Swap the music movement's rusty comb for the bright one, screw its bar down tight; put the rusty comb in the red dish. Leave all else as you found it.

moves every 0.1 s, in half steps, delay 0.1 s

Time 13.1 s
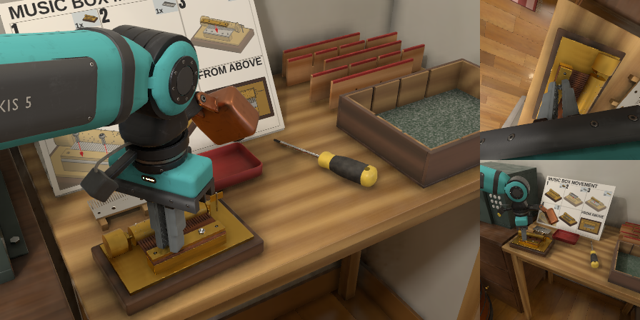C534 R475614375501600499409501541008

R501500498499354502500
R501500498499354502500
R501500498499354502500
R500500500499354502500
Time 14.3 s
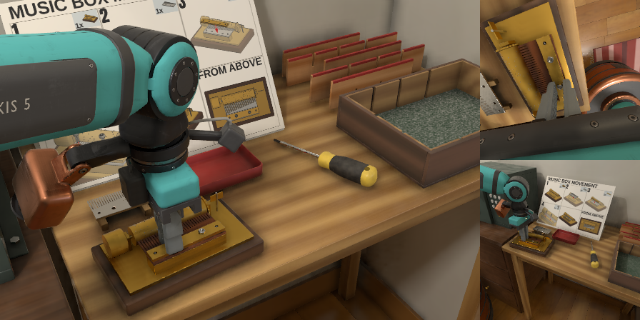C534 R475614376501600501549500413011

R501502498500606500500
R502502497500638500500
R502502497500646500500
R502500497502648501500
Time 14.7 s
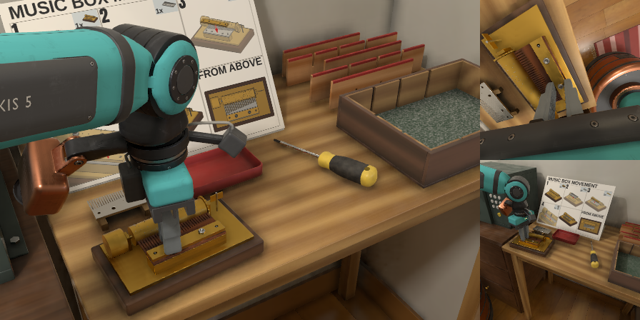C534 R475614376501600500525499403015

R501500498503646499500
R501500498503646499500
R499500497503646499500
R502502497503646499500
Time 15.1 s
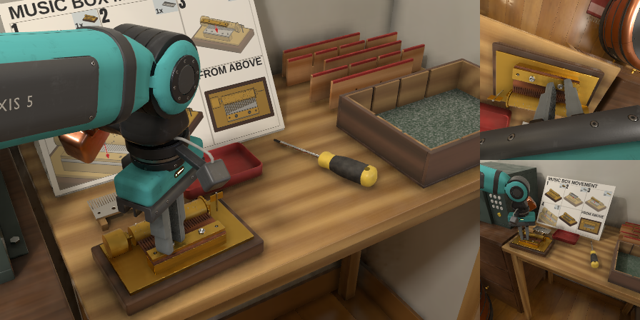C534 R475614376500600499454500411015

R500502496503646499500
R502502497500646500500
R499500497500646500500
R501500498500646500500
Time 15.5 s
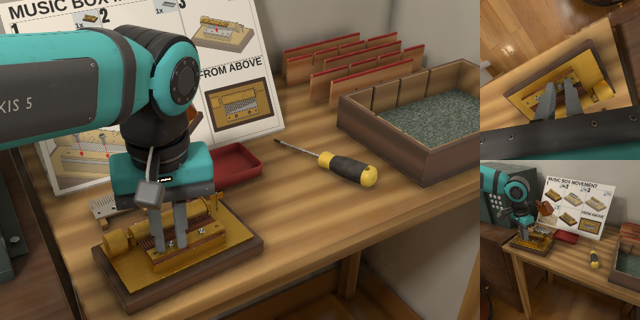C534 R475614375500600500401500485015

R501500498501646498500
R501500498501646498500
R501502498501646498500
R501502498501646498500
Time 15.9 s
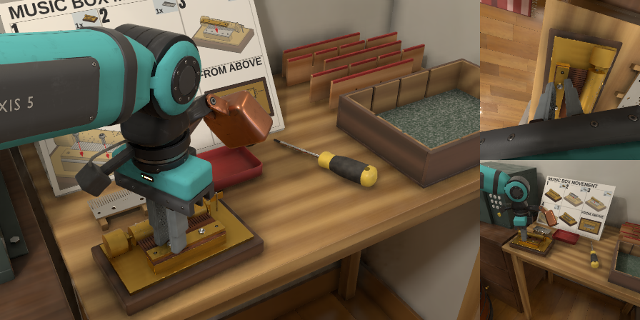C534 R475614376500600500422500563015

R501502498500646500500
R500500496500646500500
R500500496500646500500
R500500496500646500500
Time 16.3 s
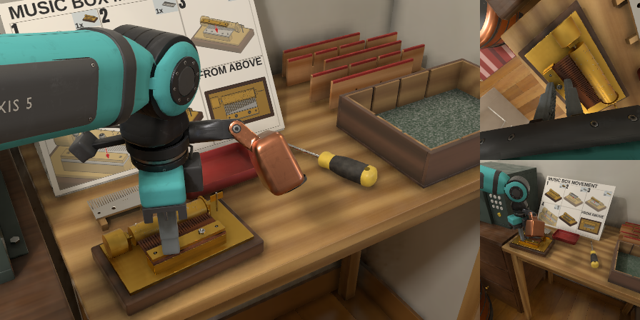C534 R475614376500600500484500599015

R501500498500646500500
R501502498500648500500
R501502498500648500500
R501502498500646500500
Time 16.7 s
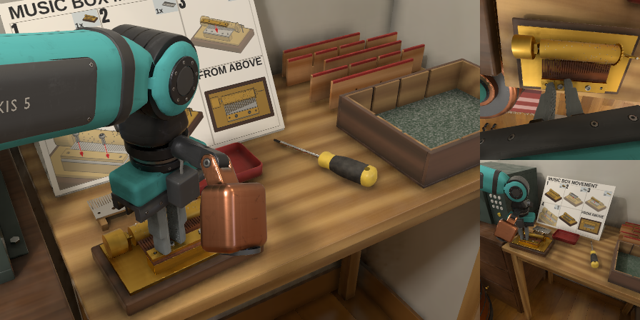C534 R475614376501600500570499571015

R501500498502646501500
R501500498502638501500
R502500497501600503500
R502502497499556502500
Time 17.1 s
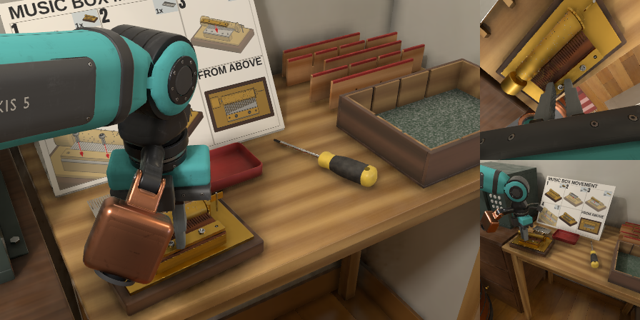C534 R475614376501600500600499496015

hold
R501502498500504500500
hold
hold
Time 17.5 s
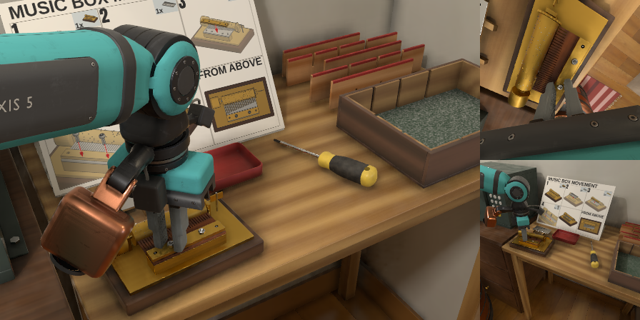C534 R475614376501600500596499472015

R501500498500452500485
R502500497500406500500
R501500498500368500500
R502500497500358500500
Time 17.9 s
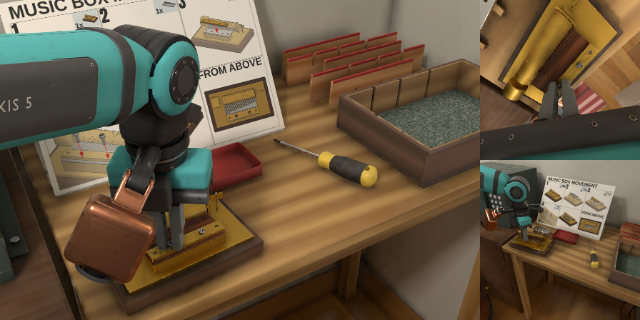C534 R475614376501600500600499502008

R502500497500354500500
R502500497500354500500
R502500497498354499500
R501500498499354497500
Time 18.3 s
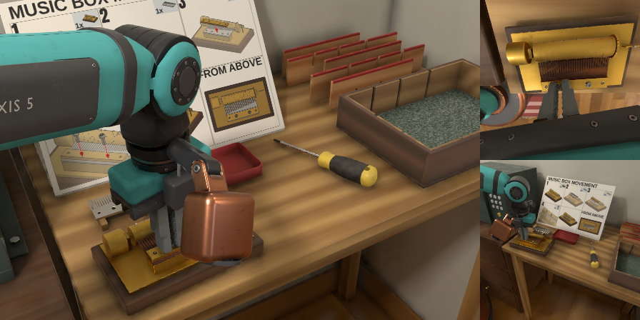C534 R475614376500600500567500575008

R501500498501354498500
R501500498500354500500
R501500498500354500500
R501500498500352500500
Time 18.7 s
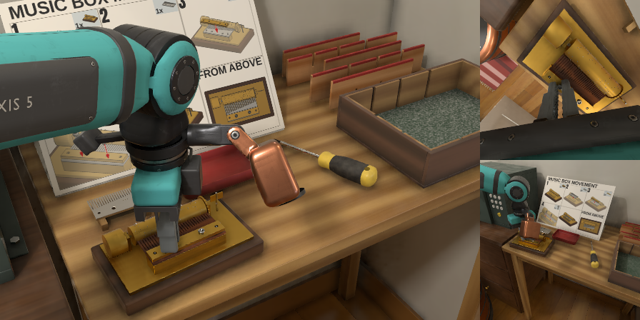C534 R475614376500600499490501599008

R501500498502352501500
R501500498502354501500
R501500498502354501500
R501500498502354501500
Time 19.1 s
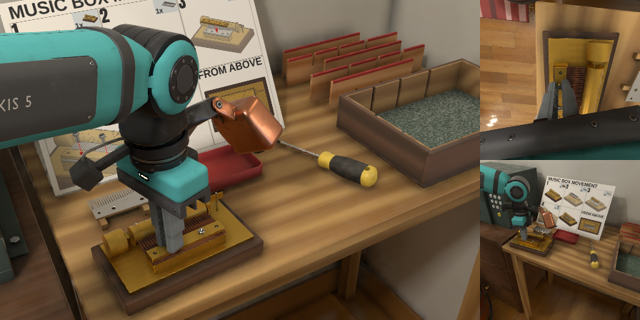C534 R475614375501600499419501559008

R501500498501354503500
R501500498499354502500
R501500498499354502500
R501500498499354502500
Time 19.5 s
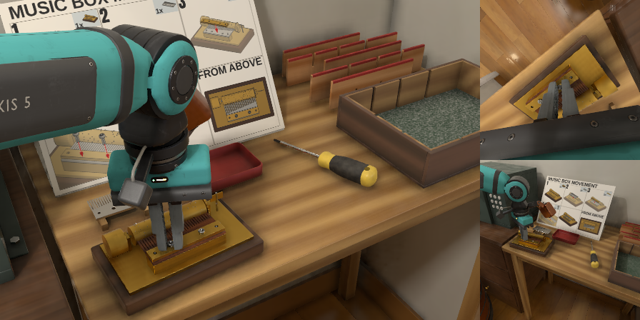C534 R475614375501600499402501480008

R501500498501354503500
R501502498499354502500
R501502498499354502500
R501502498499354502500
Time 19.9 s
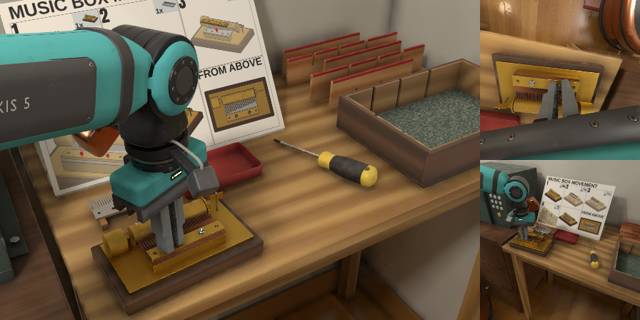C534 R475614375501600500449501414008

R501502498499352502500
R501502498497352501500
R501502498497354501500
R499502497497370501514
